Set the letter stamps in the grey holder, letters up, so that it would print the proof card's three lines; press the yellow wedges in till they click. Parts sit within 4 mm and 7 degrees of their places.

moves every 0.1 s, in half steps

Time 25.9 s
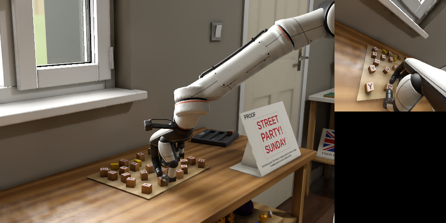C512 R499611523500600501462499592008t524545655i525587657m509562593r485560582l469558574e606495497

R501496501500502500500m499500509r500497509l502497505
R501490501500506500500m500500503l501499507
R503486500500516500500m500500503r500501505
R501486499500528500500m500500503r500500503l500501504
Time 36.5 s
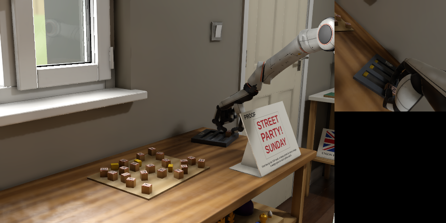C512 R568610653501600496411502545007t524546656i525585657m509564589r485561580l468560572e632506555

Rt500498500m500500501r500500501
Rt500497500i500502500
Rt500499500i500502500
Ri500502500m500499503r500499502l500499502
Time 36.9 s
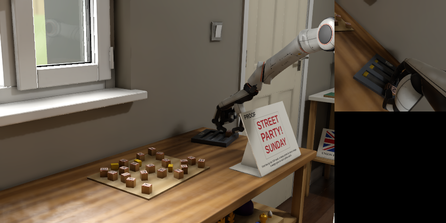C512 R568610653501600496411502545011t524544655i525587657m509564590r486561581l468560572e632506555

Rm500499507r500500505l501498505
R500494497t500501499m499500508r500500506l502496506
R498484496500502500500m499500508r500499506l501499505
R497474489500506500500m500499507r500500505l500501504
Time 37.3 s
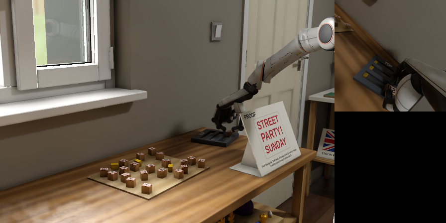C512 R568608652500600496411502546010t524545655i525588657m509563600r486559588l469557579e632505555

R491468466503514500500m500500503r500500503l500501504
R480470440503522500500t500498500i499502499m500500503r500500503
R468476417501530499500m500500502r500499502
R465486406501534499500l500499501
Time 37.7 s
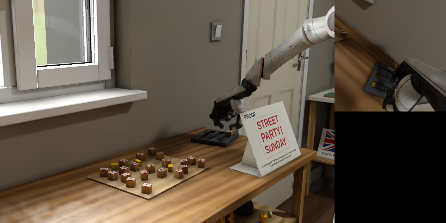C512 R563603639500600497422502562012t524543655i525590656m509563604r486559591l469557583e632496542

R468492415503530500500m500499502r500499501
R476496430501526499500r500499501l501499501
R479498441499522499500r500499501l501499501
R479498444500522500500r500499501l501499501
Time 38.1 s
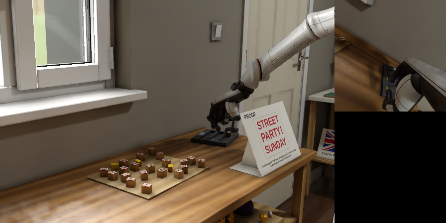C512 R557603624499600498436501577012t524543655i525590656m509562605r486558593l470556584e633490529

R480498445500522500500r500499501
R480498445499522499500
R480498448499522499500
R480498451501520499500
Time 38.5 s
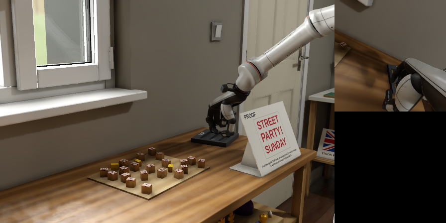C512 R553602613499600498450501587012t524543655i525590656m509562605r486557594l470555584e633487521

R483500451501520499500
R480498445500524500500
R476500436499530499500
R473500427500532497500
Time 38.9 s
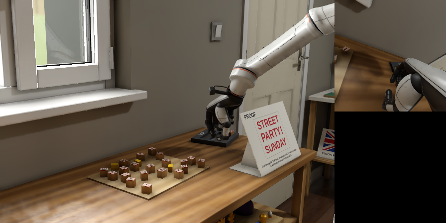C512 R548603600499600499468501595012t524543655i525590656m509562605r486557594l470555584e633486515

R471498420501534499500
R464498405501542499500
R458500391500546497500
R455504385500544497500
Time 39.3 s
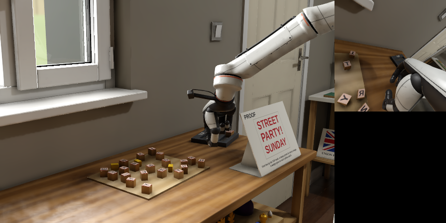C512 R539602579499600501500499600012t524543655i525590656m509562605r486557594l470555584e628486510

R459508392497540497500
R468514412497530497500
R477518437496522499500
R489520468496512499500
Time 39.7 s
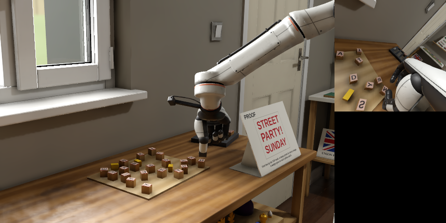C512 R533605562499600502521498598012t524543655i525590656m509562605r486557594l470555584e619489506

R497518486
hold
R501500499497500500500
hold
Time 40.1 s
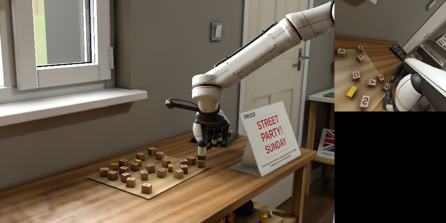C512 R532607561500600501522499598012t524543655i525590656m509562605r486557594l470555584e616490507

hold
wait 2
R503500503
hold
hold
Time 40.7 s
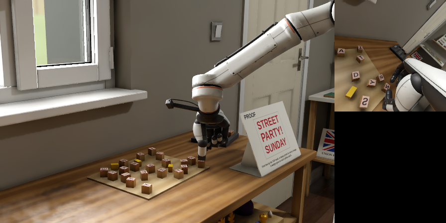C512 R532607561500600500522500598012t524543655i525590656m509562605r486557594l470555584e616490507

hold
R500508503499502501500
R497518506
R499520504500502503500
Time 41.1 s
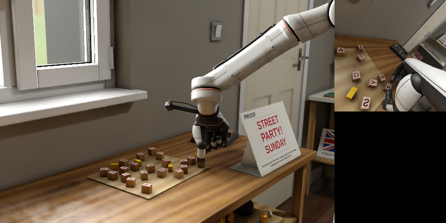C512 R532610562499600500523500597012t524543655i525590656m509562605r486557594l470555584e615491507

R501514501
hold
R501500501
hold
Rt500505500i501495500
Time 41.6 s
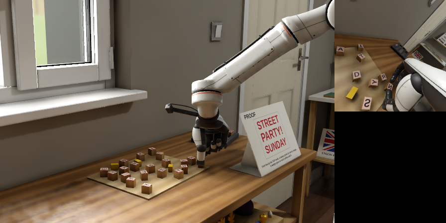C512 R532612562499600500523500597012t524543655i525590656m509562605r486557594l470555584e614491508

hold
hold
Rt500498500i499500500
Rt500502498i500496498m500500498r500500499l500500499
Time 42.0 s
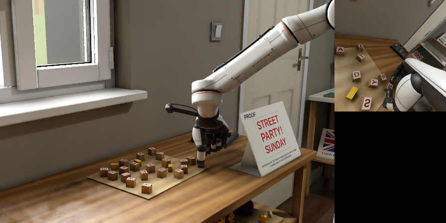C512 R532611562499600500523500597007t524546655i525587657m509562605r486557594l470555584e614491508

Rt501507496i501492496m500499495r500500496l501501496
Rt501507497
Rt501508497m500500495r500500496l501501496
R501492499i502492497m500500495r500500496l500501497
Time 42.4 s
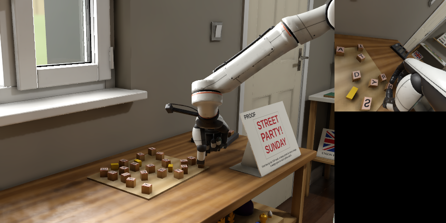C512 R532611562499600500523500597006t525546654i525586656m509561599r486557589l470556580e614491508

R501484499t501509497i502491497r500500496l500501497
R503470500t501510496i502490496m500500496r500501496l500501497
R503458500t501511496m500501496r500501496l500501497
R501462501t501512495i501489495m500501496l500501497
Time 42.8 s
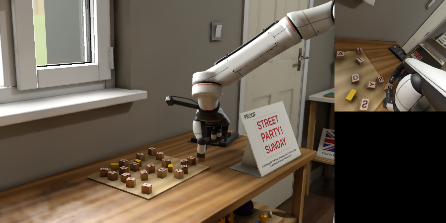C512 R532604562498600500523500597006t525546655i526585657m509562593r486558584l469558576e617490507

R501480501t501513495i501488495m500501497r499501497l500501497
Ri502488494m500501497r499501497
hold
Rm500501498r500502498l500501499
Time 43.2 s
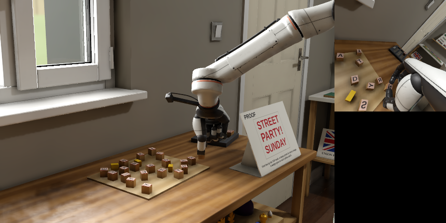C512 R532603562499600500523500597007t524546655i525585657m509563590r486559581l469559573e618489507

R506494506500496500500
R510488518499492499500
R518484539497484500500
R526486563496476502500
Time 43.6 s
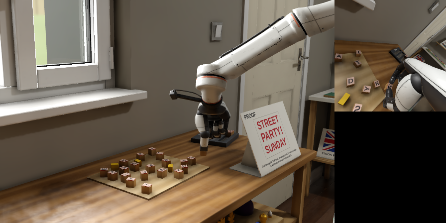C512 R534601568499600498514502599007t524546655i526585657m509564589r486560580l468560573e621488507

R536488587496466502500
R542492604496456502500
R545496609496452502500
R542498598497456503500
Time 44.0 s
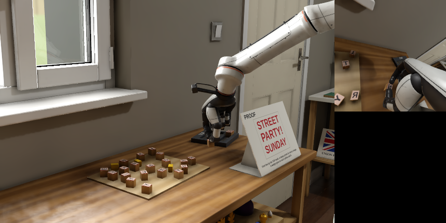C512 R543601590501600493481507598007t524546655i526585657m509564589r486560580l468560573e630486512

R535496588497460503500
R532494577499464501500
R529496571500468500500
R526498563500470500500
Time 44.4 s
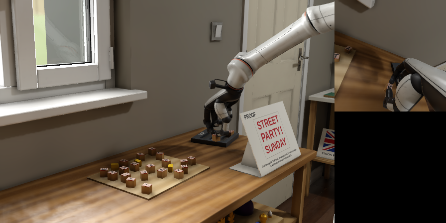C512 R549600606503600491456509589007t524546655i526585657m509564589r486560580l468560573e632487518

R524498562499472501500
R526496563499472501500
R526498563499472501500
R526498563499472501500
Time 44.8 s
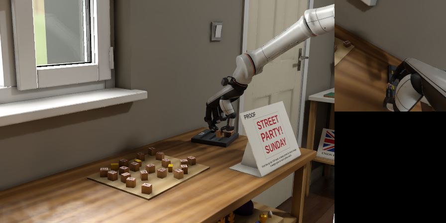C512 R554600618505599491439510579007t524546655i526585657m509564589r486560580l468560573e631489526

R527498567499470499500
R530500578499466499500
R535502588499462499500
R536504587497464500500
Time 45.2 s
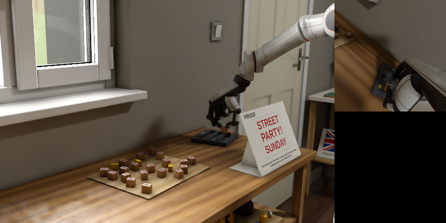C512 R561600637510599491419513557007t524546655i526585657m509564589r486560580l468560573e630495540

R532506577497470500500
R523510555499478499500
R513514529500488500500
R506510511
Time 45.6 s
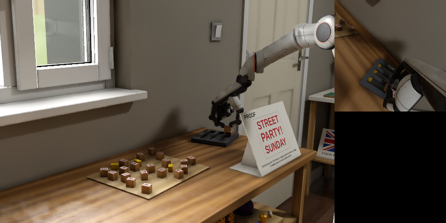C512 R565603647511599491412514545007t524546655i526585657m509564589r486560580l468560573e629504552

R503502503503500500500
hold
hold
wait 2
R501496496
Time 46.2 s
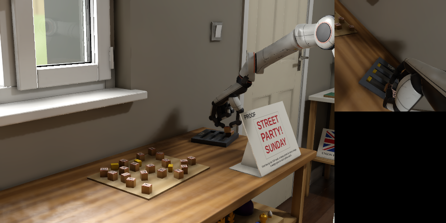C512 R565603648512599492412514545007t524546655i526585657m509564589r486560580l468560573e629504552

R500496494
hold
hold
R501498499
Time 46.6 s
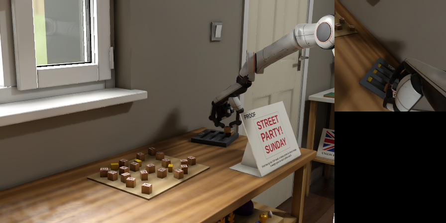C512 R565603647512599492412514545007t524546655i526585657m509564589r486560580l468560573e629504552

R501508499497500500500
R504518498t503513494i502488494r500501499
R504520498
R501512499
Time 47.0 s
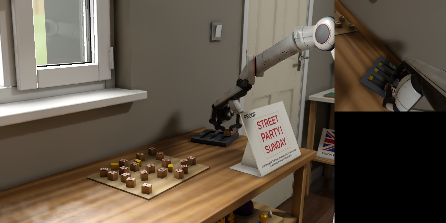C512 R566607647512599490412515545007t526546655i526585657m509564589r486561579l468560572e628505553

R497506500
R496502502
R500502500503500508500
R506504497506500514500
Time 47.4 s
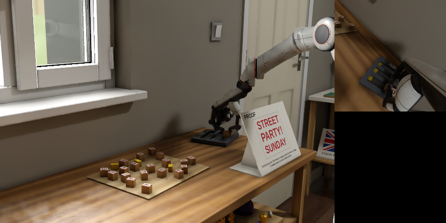C512 R565608648508599492411511545007t526546655i526585657m509564589r486561579l468560572e628506554

R510506498507500515500
R508506500507500513500
R508504500504502507500
R504500498
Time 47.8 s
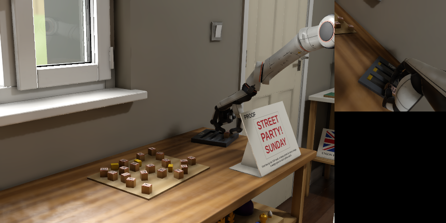C512 R566610648501600496411503546007t526546655i526585657m509564589r486561579l468560572e631503552

hold
hold
Rt500507497i501494497
Rt501500500i500499500
Rt500499500i500501500
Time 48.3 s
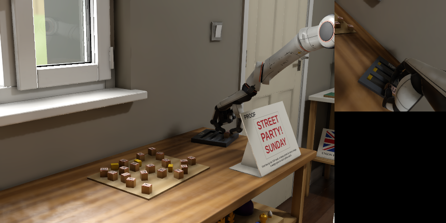C512 R566610648501600496411503546007t526546655i525585657m509564589r486561579l468560572e631503552

Rt500498500i500502500
Rt500498500
Rt500499500i500502500m500499502r500499502l500499502
R500490497500498500500t499500500m500499508l500500504
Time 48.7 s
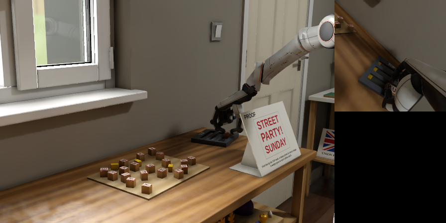C512 R566610648501600496411503546010t526544655i526587657m509563590r486560580l468559574e631503552

R498480496m500499508r500497509l501498505
R488470483500494500500m500500509r500498506l502497508
R474468461500486500500i499500500m500500508
R456472439501478501500i499501500m500500507r500500503l500500504
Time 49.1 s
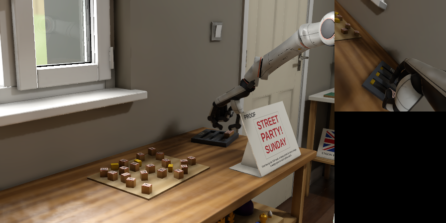C512 R562604643501600496408502539009t525544655i525588657m509562602r486558587l470556582e631501550

R441482419501472501500m500500503l500500503
R431490407500466500500m500500502r500500503
R428496404500464500500r500500503
R430498406500462500500r500500503l501499501
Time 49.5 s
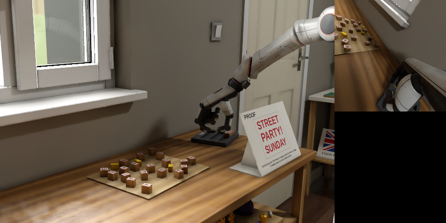C512 R547603623502600498401502514010t525544655i525589657m509562605r486558591l469556584e627498543

R431498407499462501500
R431498404499460501500r500499502
R431498404499460501500
R430498406499460501500
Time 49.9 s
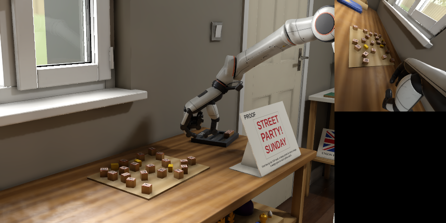C512 R531602603502600500401502484010t525544655i525589657m509562605r486557594l470555585e621498539

R431500407497462503500
R430500406497462503500
R430498406499462501500
R430500406499464501500
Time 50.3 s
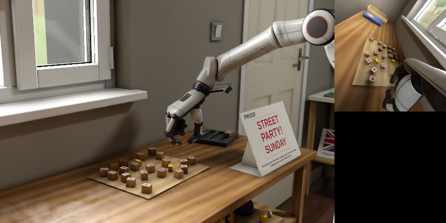C512 R515602582502600501410502456010t525544655i525589657m509562605r486557594l470555585e613500536

R430502406497466503500
R438508417497470503500
R450510431499476504500
R466514451499486501500
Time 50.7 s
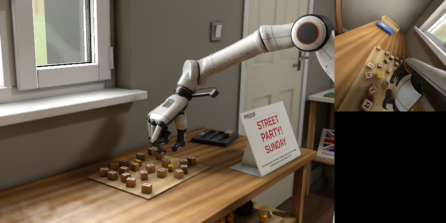C512 R502604565501600501422501438010t525544655i525589657m509562605r486557594l470555585e604504533

R484516476499494501500
R496514493
R500506500499498501500
hold
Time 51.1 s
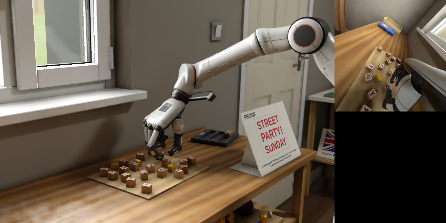C512 R501607563500600500423501436010t525544655i525589657m509562605r486557594l470555585e602506533

hold
hold
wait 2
R501500501
hold
